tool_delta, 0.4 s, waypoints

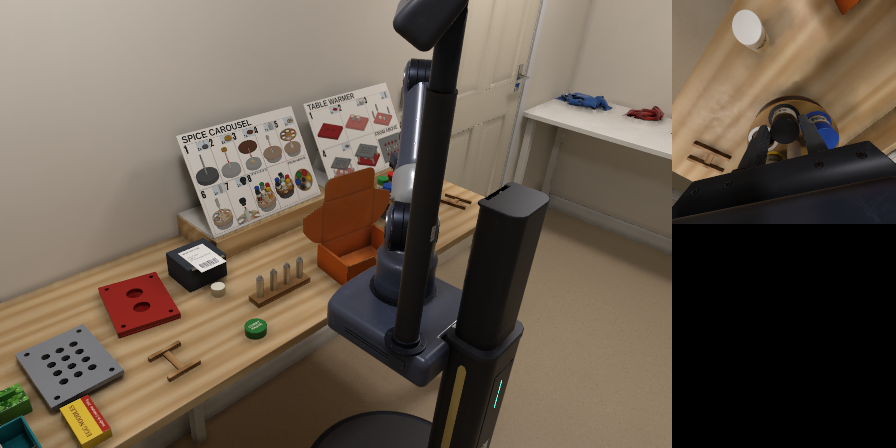R 260 782 1581, 0 100 -1, -97 0 -26, 43. Base. Camera 902, 2 50 86, 100 -5 0

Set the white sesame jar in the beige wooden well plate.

R513499471500500495500 B500500500
